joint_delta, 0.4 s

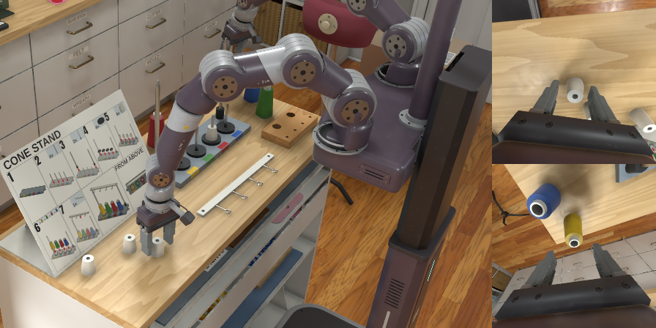R joints 10 62 18 48 0 37 0, 649 -295 133, 26 -5 -96, 18 98 0, 70. L joints 41 54 36 70 0 19 -56, 377 460 9, 1 1 -100, 26 96 1, 56. Torso joints 875. Base. Camera -371 1495 1188, 37 -72 -59, -85 -51 9

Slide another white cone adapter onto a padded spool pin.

L499501499499500501501471 B500500500
